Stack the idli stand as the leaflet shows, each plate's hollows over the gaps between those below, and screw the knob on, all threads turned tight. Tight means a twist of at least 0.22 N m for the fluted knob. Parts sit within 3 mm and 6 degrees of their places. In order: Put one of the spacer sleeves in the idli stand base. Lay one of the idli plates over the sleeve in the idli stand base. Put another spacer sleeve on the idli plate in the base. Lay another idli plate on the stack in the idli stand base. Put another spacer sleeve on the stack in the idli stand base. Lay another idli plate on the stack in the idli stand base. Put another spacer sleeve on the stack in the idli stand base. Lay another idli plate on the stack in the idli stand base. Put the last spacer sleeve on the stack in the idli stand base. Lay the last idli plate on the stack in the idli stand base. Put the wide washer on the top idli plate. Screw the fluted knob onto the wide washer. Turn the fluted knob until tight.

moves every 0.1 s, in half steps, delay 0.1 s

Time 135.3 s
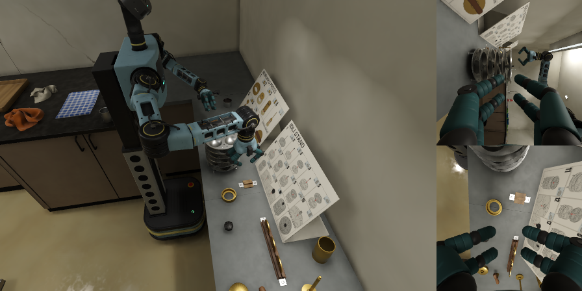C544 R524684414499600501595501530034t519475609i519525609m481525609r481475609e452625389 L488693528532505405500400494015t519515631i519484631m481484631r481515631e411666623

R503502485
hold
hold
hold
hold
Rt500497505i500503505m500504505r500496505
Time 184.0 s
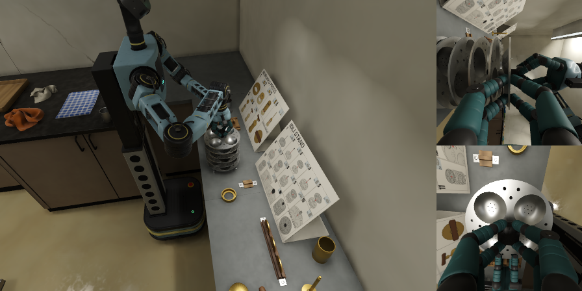C544 R501686467501600500401501488006t520489629i519512630m481511630r481487630e466635398 L498694486515501401500400499000t519506630i519494631m481494631r481506631e438679596

R500516500501640502500
R499516498500640503500
R499516498500640503500
R499516498500640503500e500504500
R499516498500640500500
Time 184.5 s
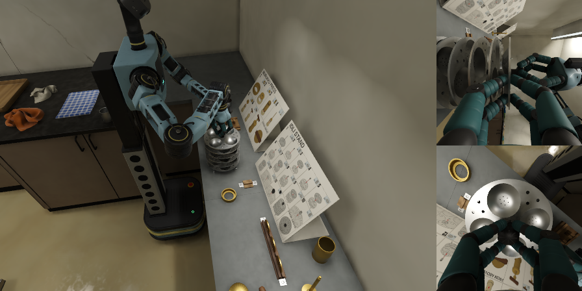C544 R501686467501600500438500579006t520489629i519512630m481511630r481487630e466637399 L498694486515501401500400499000t519506630i519494631m481494631r481506631e438679596

R497516500500640500500
R497516500500640500500
R496516498501640502500
R496516498501640502500
R496516498501640502500
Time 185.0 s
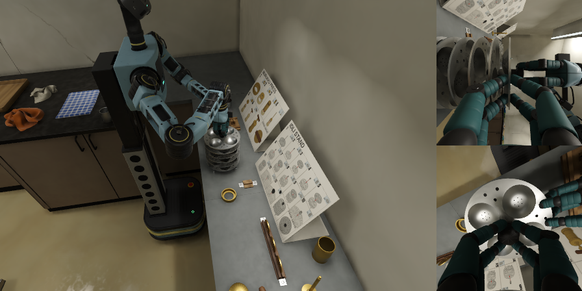C544 R501686467501600500535500594006t520489629i519512630m481511630r481487630e467638399 L498694486515501401500400499000t519506630i519494631m481494630r481506631e439680596

R496516498501640502500
R494516499501640502500
R496516501500638503500
R496516501500626503500e498506501
R496516501500610500500
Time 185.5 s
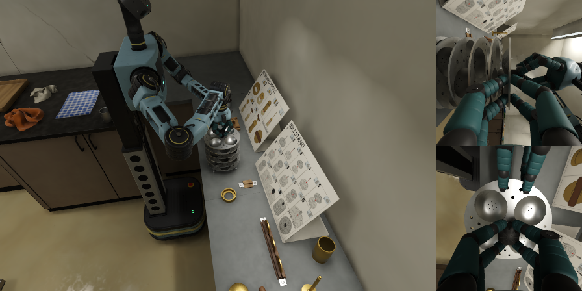C544 R501686466501600500598499519006t520489629i519512630m481511630r481487630e466640399 L498694486515501401500400499000t519506630i519494631m481494630r481506631e439680596

R496516501500592500500 Lt500477485i500537469
R496516501500578500500
R496516501501566502500
R496516501501556502500
R497516502500548503500
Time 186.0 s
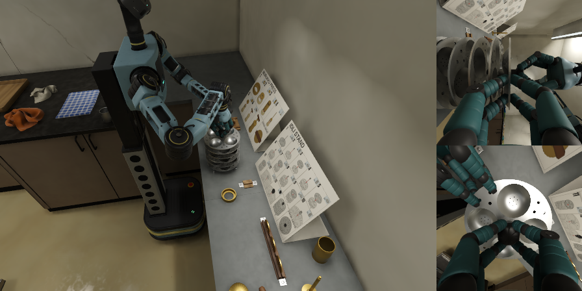C544 R501686466501600500589499454007t520489629i519512630m481511630r481488630e466640399 L498694486515501401500400499000t519506630i519494631m481494630r481506631e439679596

R497516502498542501500
R497516502498538501500
R497516502500534500500
R497516502501526502500
R497516502501520502500
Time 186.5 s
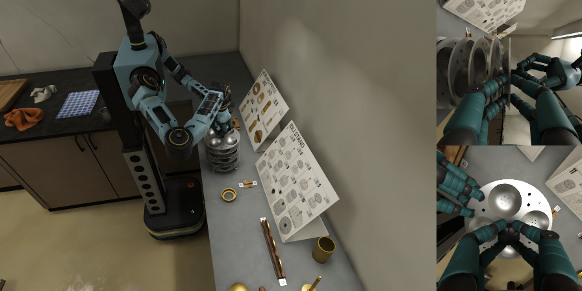C544 R501686466500600500572500430006t520489629i519512629m481511630r481488630e466641400 L498694486515501401500400499000t519506630i519494631m481494630r481506631e439679596

R497516502498514501500
R497516502498514501500
R497516502500512500500
R497516502501514502500
R497516502501512502500
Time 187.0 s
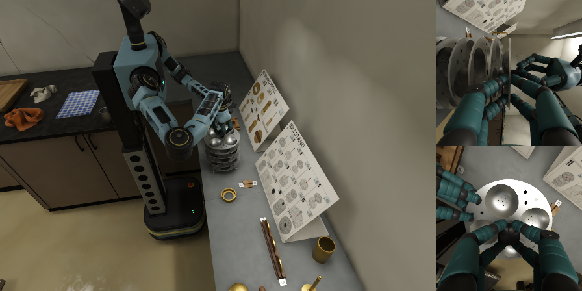C544 R501686466500600500565500424006t520489629i519512629m481511630r481488630e466641400 L498694486515501401500400499000t519506630i519494631m481494630r481506631e439679596

R497516502500512503500
R497516502498512501500
R497516502500512500500
R497516502500512500500
R497516502501512502500
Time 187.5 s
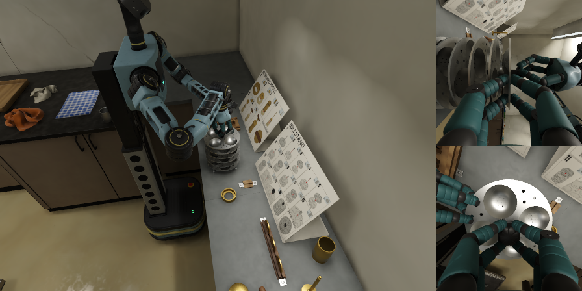C544 R501686466500600500560500420006t520489629i519512629m481511630r481488630e466641400 L498694486515501401500400499000t519506630i519494631m481494630r481506631e439679596

R497516502500518503500
R497516502501522502500
R497516502500526500500
R497516502500526500500
R497516502498524501500
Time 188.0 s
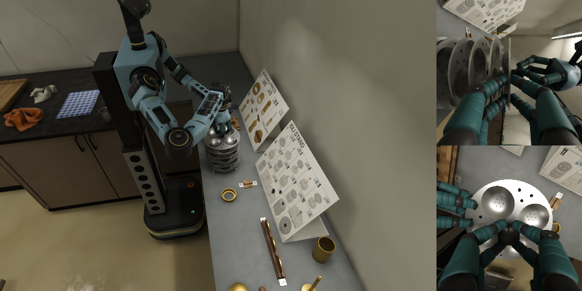C544 R501686466500600500551500414006t520489629i519512629m481511630r481488630e466641400 L498694486515501401500400499000t519506630i519494631m481494630r481506631e439679596

R497516502500524503500
R498516501501524502500
R498516501500524500500
R497516502500524500500
R497516502500522500500
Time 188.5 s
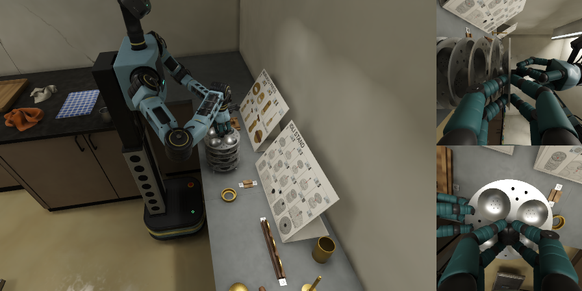C544 R501686466500600500538500407006t520489629i519511629m481511630r481488630e466642400 L498694486515501401500400499000t519506630i519494631m481494630r481506631e439679596

R498516501501520502500
R498516501501516502500
R498516501500514500500
hold
R498516501500508500500
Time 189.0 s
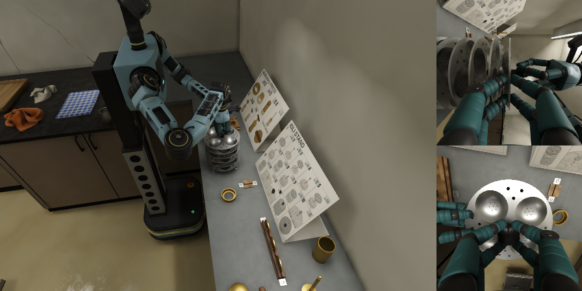C544 R501686466500600500528500404006t520489629i519511629m481511630r481488630e465642400 L498694487515501401500400499000t519506630i519494631m481494630r481506631e439679596

R498516501500508503500
hold
R498516501500508500500
R498516501500508500500
R498516501500510500500
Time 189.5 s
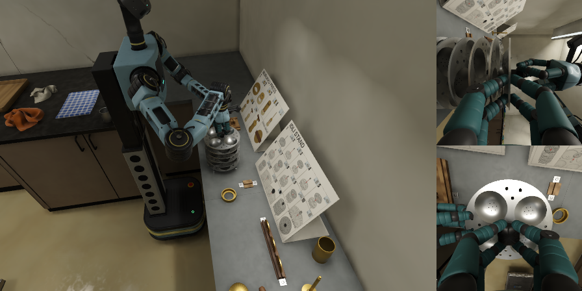C544 R501686466500600500526500403006t520489629i519511629m481511630r481488630e466642400 L498694487515501401500400499000t519506630i519494631m481494630r481506631e439679596

hold
hold
hold
hold
hold
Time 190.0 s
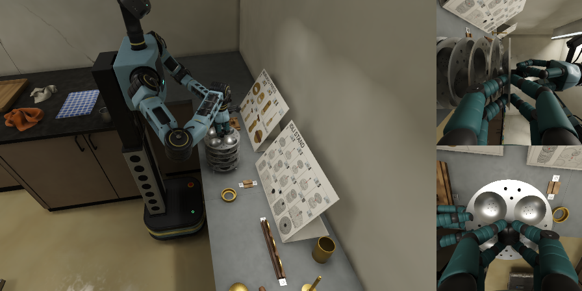C544 R501686466500600500523500403006t520489629i519511629m481511630r481488630e466642400 L498694487515501401500400499000t519506630i519494631m481494630r481506631e439679596

R498516501500506500500
R498516501500508500500
hold
R498516501501508502500
R498516501501508502500
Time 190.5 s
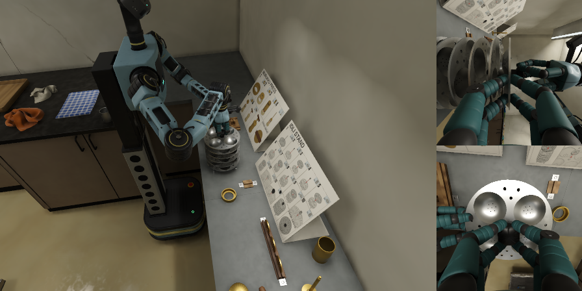C544 R501686466500600500521500402006t520489629i519511629m481511630r481488630e465642400 L498694487515501401500400499000t519506630i519494631m481494630r481506631e439679596

R498516501501510502500
hold
R498516501498508501500
R498516501498508501500
R498516501500510500500
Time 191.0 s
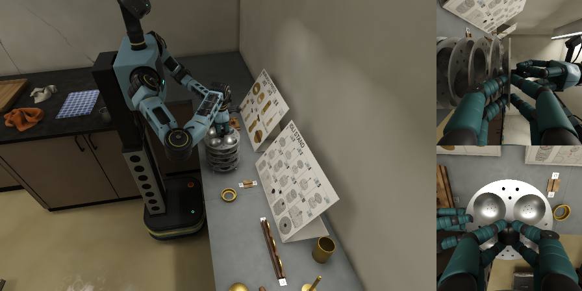C544 R501686466500600500518500402006t520489629i519511629m481511630r481488630e465642400 L498694487515501401500400499000t519506630i519494631m481494630r481506631e439679596

hold
R498516501500508500500
R498516501500508500500
R498516501498510501500
hold
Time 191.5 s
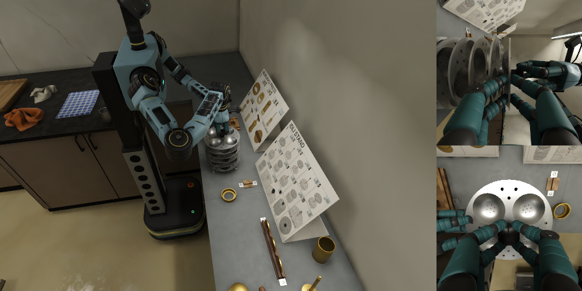C544 R501686466500600500515500401006t520489629i519511629m481511630r481488630e465642400 L498694487515501401500400499000t519506630i519494631m481494630r481506631e439679596

R498516501501510502500
Lt499477486i500537468
R498516501501508502500
hold
hold
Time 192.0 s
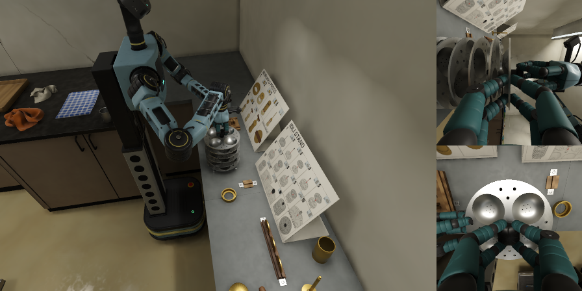C544 R501686466500600500512500401006t520489629i519511629m481511630r481488630e465642400 L498694487515501401500400499000t519506630i519494631m481494630r481506631e439679596

R498516501500506500500
hold
hold
hold
hold
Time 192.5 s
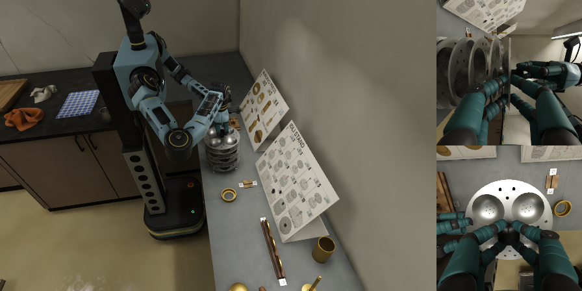C544 R501686466500600500511500401006t520489629i519511629m481511630r481488630e465642400 L498694487515501401500400499000t518506630i519494631m481494630r481506631e439679596

R498516501500506500500
R498516501500508500500
hold
R498516501500508503500
R498516501500508503500
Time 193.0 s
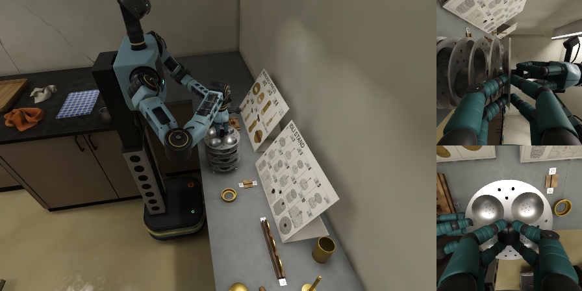C544 R501686466500600500509500400006t520489629i519511629m481511630r481488630e465642400 L498694487515501401500400499000t518506630i519494631m481494630r481506631e439679596

R498516501500510500500
hold
R498516501500508500500
R498516501501508502500
R498516501501508502500
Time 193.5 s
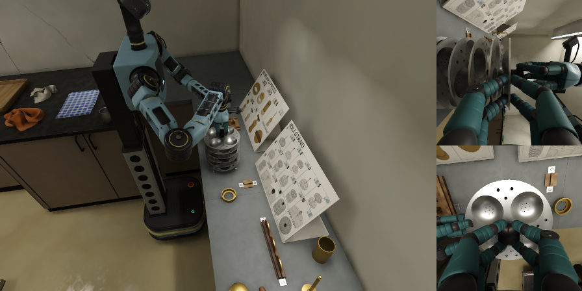C544 R501686466500600500506500400006t520489629i519511629m481511630r481488630e465642400 L498694487515501401500400499000t518506630i519494631m481494630r481506631e439679596

R498516501500510500500
hold
R498516501498510501500
hold
R498516501501510502500
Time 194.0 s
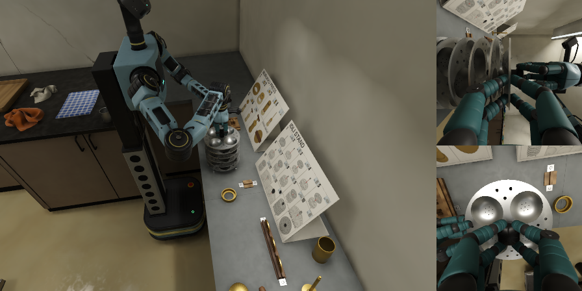C544 R501686466500600500503500400006t520489629i519511629m481511630r481488630e465643400 L498694487515501401500400499000t518506630i519494631m481494630r481506631e439679596

hold
R498516501500510500500
hold
R498516501500508500500
hold
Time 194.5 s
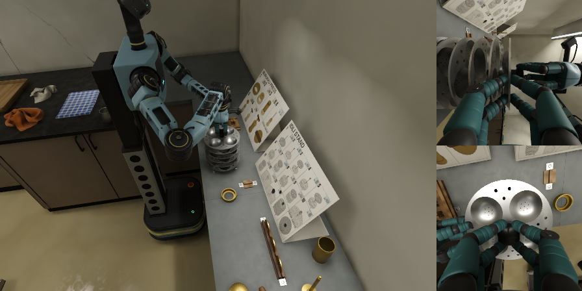C544 R501686466500600500500500400006t520489629i519511629m481511630r481488630e465643400 L498694487515501401500400499000t518506630i519494631m481494630r481506631e439679596

hold
hold
hold
hold
R498516501500508500500e501498502
hold
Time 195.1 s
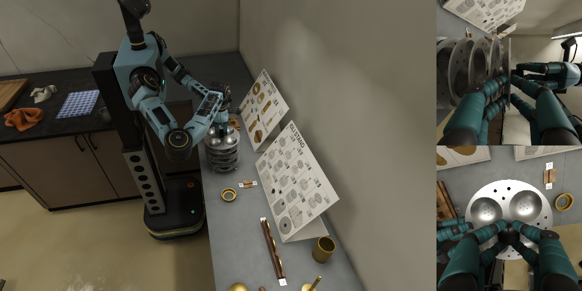C544 R501686466500600500499500400006t520489629i519511629m481511630r481488630e465643400 L498694487515501401500400499000t518506630i519494631m481494630r481506631e439679596

R498516501500510500500
hold
R498516501501510502500
hold
R498516501500510500500
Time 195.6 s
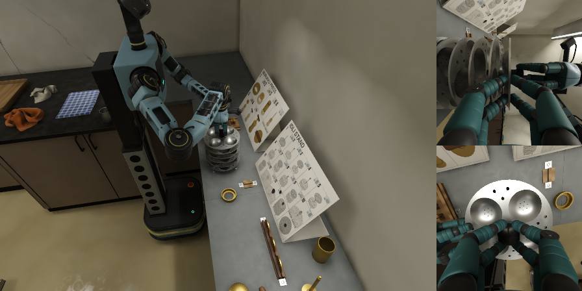C544 R501686466500600500496500400006t520489629i519511629m481511630r481488630e466642400 L498694487515501401500400499000t518506630i519494631m481494630r481506631e439679596

R498516501500510500500
R498516501500510500500
hold
R498516501500510500500
hold
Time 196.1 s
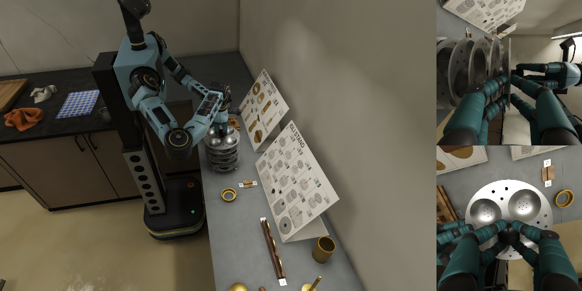C544 R501686466500600500493500400006t520489629i519511629m481511630r481488629e465642400 L498694487515501401500400499000t518506630i519494631m481494630r481506631e439679596

R498516501500510500500
R498516501501510502500
R498516501501510502500
R498516501500510500500
R498514501498510501500
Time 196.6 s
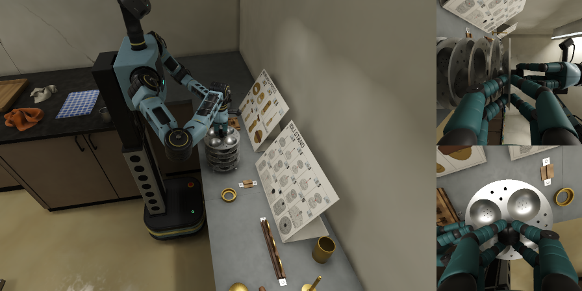C544 R501686466500600500490500401006t520489629i519511629m481511630r481488629e465642400 L498694487515501401500400499000t518506630i519494631m481494630r481506631e439679596

R498514501498510501500
hold
R498514501500508500500
Lt500478487i500538468
hold
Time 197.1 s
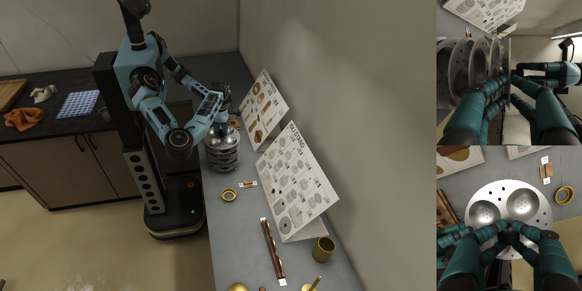C544 R501686466500600500487500401005t521490629i519511629m481511630r481488629e466642400 L498694487515501401500400499000t518506630i519494631m481494630r481506631e439679596

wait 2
R498514501500508500500
hold
R498514501500510500500
R498514501500510500500i500467477r500535476
R498514501500512500500
hold
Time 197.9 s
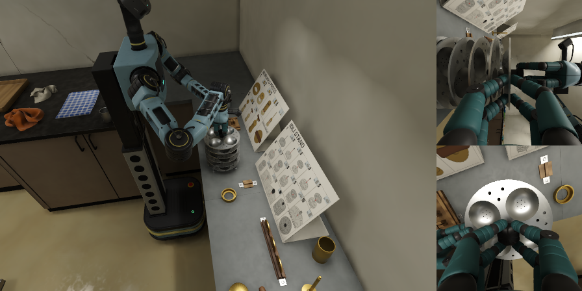C544 R501686466500600500486500401004t521490629i519511629m481511630r481488629e466642400 L498694487515501401500400499000t519506630i519494631m481494630r481506631e438679596

R498514501500510500500
R500500500500500500500 L500500500500500500500
hold
hold
R498500501
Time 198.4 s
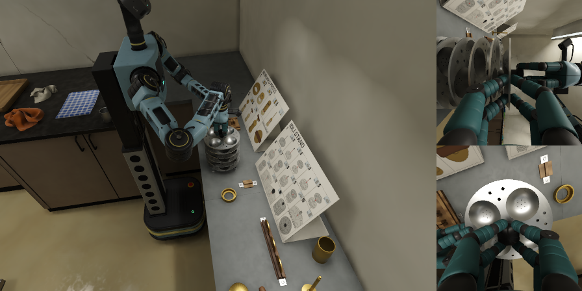C544 R501686466499600500487500401004t521490629i519511629m481511630r481488629e466642400 L498694487515501401501400499000t519507630i519494631m481494630r481506631e439679596

hold
Lt500480488i500535472m499532476r499465474
Lt500490496i500518490m500516492r500482491
Lt500501500i500499500m500499500r500501500
Lt500503500i500497500m500497500r500503500
L497500500t500504500i500496500m500496500r500504500
Lt500508500i500491500m500492500r500508500
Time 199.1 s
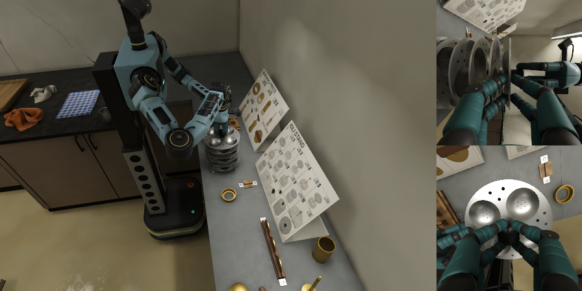C544 R501686466499600500486500401004t521491629i519511629m481511630r481488630e466642400 L498694487515501401500400499002t519509631i519492631m481491631r481509632e439679596

Li500492500r500508499
Lt500504500r500505500
Li500495500m500495500
Li500495501m500496501
Li500495501m500496501
Li500495501m500496501
Li500495501m500495501
Li500494501
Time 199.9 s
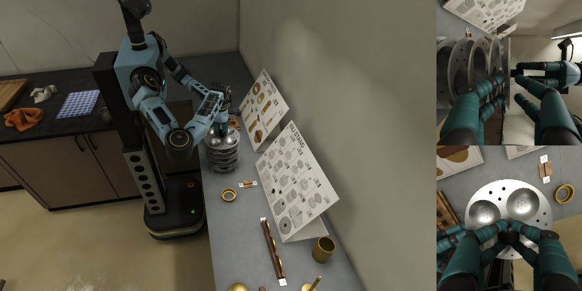C544 R501686466499600500485500401004t521491629i519511629m481511630r481488630e466642400 L498694487515501401500400499015t519516631i519485630m481485630r481517631e438679596

Lm500495502
R498500501500498500500 Li500494502
R498500501500496500500 Lm500495502
R498500501500494500500 Li500494502
hold
Li500494502
Lm500495501
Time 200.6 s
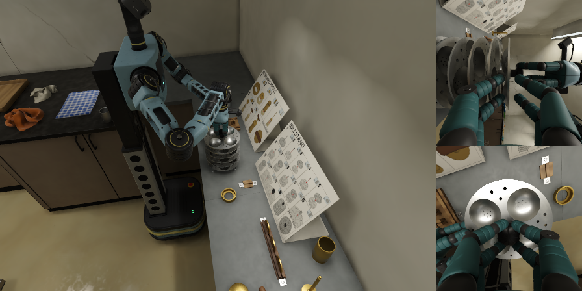C544 R501686466499600500489500401004t521491628i519511629m481511630r481487630e466642400 L498694487515501401500400499015t519516631i519485631m481485631r481517631e439679596

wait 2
Rt498520488i500467478m500466476r500534477
Rt498510494i500480489m500479487r500522488 Li500493502m500494502
Rt498492501i500503500m500503499r500498499
Rt498481502i500517502m500517501r500485501
Rt498479502i500519502m500520501r500483501
Rt498482501i500519501m500520501r500483501
Rt499494501i500508501m500509501r500492501
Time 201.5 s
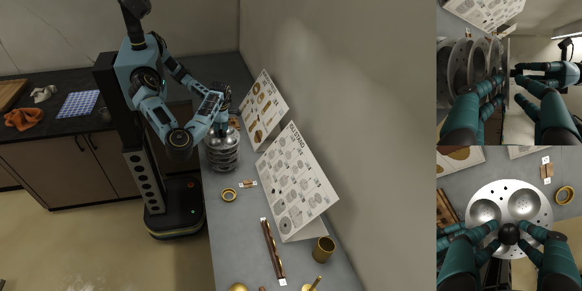C544 R501686467499600500488500401037t520472630i519526631m481526631r481474630e466642400 L498694487515501401500400499016t519516631i519484631m481484631r481517631e439679596

Rt499500500i500501500m500501500r500498500 Lm500495501
Rt500503500r500501500
Rt500502500r500502500
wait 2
R499494498 L498504504
R499478498 L495504517
R499458498 L493504533
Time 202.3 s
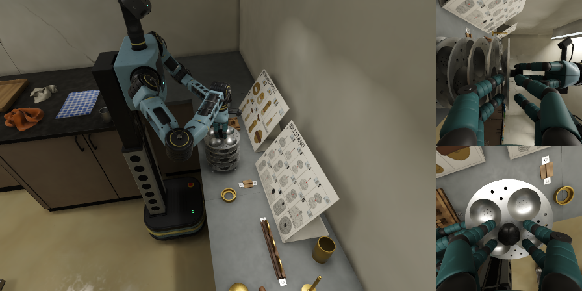C544 R501686467499600500488500401043t519471631i519530631m481530631r481471631e466642400 L498694487515501401500400499016t519516631i519484631m481484631r481517631e439679596

R501442494 L490502549
R505438481 L490498562498502501500m500499500
R516450449 L491490569500504503500i500503499m500503499
R526468418 L490488574500506503500i500505499m500504499
R535482393 L486496575
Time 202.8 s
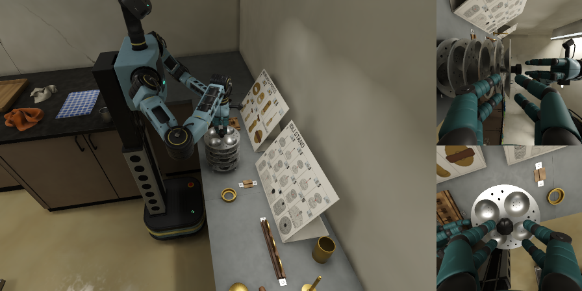C544 R502676463499600500488500401043t519471631i519530631m481530631r481471631e465638398 L497694497514501401501400499021t519516631i519479633m481480632r481517631e434678603

R538488380 L482506573500502500500i500503499
R539490376499502498500 L486510562499498498500i500502499
R538492375 L491506546498496497500
R539496376 L496504527
R539498376
